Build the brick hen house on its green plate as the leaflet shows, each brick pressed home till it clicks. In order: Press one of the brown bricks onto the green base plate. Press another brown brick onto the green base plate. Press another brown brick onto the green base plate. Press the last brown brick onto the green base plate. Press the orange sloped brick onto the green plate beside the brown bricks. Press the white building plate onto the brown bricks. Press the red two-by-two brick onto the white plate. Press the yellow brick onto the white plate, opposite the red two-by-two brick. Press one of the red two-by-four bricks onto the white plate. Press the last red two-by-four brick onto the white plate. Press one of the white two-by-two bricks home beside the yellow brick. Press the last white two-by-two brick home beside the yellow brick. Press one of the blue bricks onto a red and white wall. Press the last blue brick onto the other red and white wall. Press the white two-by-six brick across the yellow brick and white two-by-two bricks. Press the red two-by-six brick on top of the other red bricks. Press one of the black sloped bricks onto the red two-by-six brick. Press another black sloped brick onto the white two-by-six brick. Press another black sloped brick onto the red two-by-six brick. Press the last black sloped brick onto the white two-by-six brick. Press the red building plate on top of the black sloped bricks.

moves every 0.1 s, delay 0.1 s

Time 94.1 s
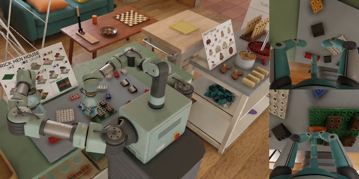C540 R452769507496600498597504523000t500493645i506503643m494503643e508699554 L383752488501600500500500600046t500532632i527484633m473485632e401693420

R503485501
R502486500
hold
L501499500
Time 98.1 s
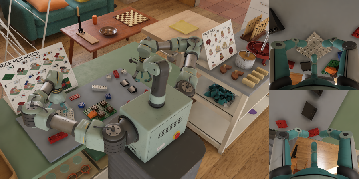C540 R524752569500600500586500552032t500476633i521512633m479512632e594689573 L407769512500600500499500600046t500532632i527484633m473485632e404705441

hold
hold
hold
L501505499
L501511499
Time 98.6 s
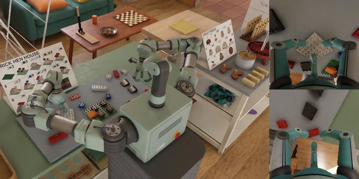C540 R524752569500600500586500552032t500476633i521512633m479512632e594689573 L407769511500600500499500600046t500532632i527484633m473485632e404705441

L501515499
L501512499
L501508498
L500504498
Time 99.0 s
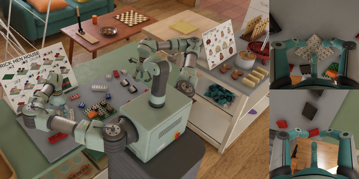C540 R524752569500600500586500552032t500476633i521512633m479512632e594689573 L407774511500600500499500600046t500532632i527484633m473485632e404707441

L500501498
L500500499
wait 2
Lm500499501
Lt500497501i496502500m503501501
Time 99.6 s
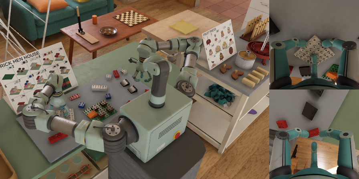C540 R524752569500600500586500552032t500476633i521512633m479512632e594689573 L407775511500600500499500600046t500532632i527484633m473485632e404708441

Lt500496501i495503500m504502501
Lt500496500m504502500
Lt500494500i498501500m499500500
Lt500494499i500500499
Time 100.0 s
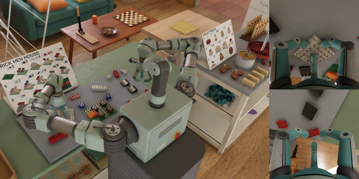C540 R524752569500600500586500552032t500476633i521512633m479512632e594689573 L407775511500600500499500600040t500528633i523487633m475485633e404708441

hold
Lt500500498i497502498m504503498
Lt500499498i494503498m507505497
Li494503498
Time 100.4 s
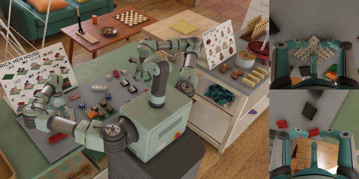C540 R524752569500600500586500552032t500476633i521512633m479512632e594689573 L407775511500600500499500600039t500526633i523487632m474485632e404708441

Lt500497498m506503498
L500499500t500496498i494503497m507503498
hold
Lt500495497i492503496m508504497
L500498499
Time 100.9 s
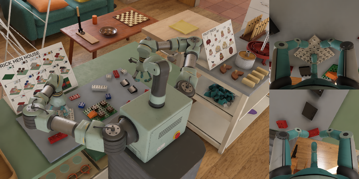C540 R524752569500600500586500552032t500476633i521512633m479512632e594689573 L407775512500600500499500600038t500527633i522488632m475486632e405708441

L501495499t500493497i491504495m510505496
L501489499500499500500
L503482499t500492496i489505494m511506495
L511474501500496500500
